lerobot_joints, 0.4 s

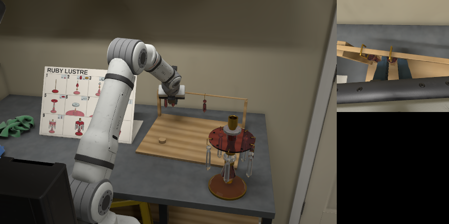R joints 11 37 89 35 19 133, 796 -94 917, 61 7 -79, 12 -99 0, 15. Torso joints 426. Camera -516 -348 1607, 85 18 -49, 20 -98 -2
{"j1.pos": 10.7, "j2.pos": 37.4, "j3.pos": 89.1, "j4.pos": 35.2, "j5.pos": 19.0, "j6.pos": 132.6, "grip.pos": 14, "t1.pos": 425.6}

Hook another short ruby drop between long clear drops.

{"j1.pos": 13.1, "j2.pos": 30.0, "j3.pos": 98.3, "j4.pos": 42.2, "j5.pos": 20.9, "j6.pos": 120.6, "grip.pos": 0, "t1.pos": 425.7}
